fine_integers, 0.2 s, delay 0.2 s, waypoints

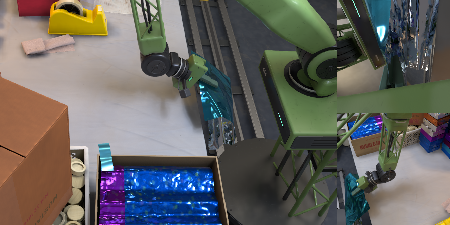R 347 -14 811, -87 1 -48, 48 2 -87, 2. Base. Camera 731 987 1821, -16 -65 -74, -99 10 13
34670,-1389,81108,-15528,-15776,9028,155,0,0,0

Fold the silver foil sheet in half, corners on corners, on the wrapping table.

38650,-1784,77108,-15968,-15432,8545,0,-4,56,0
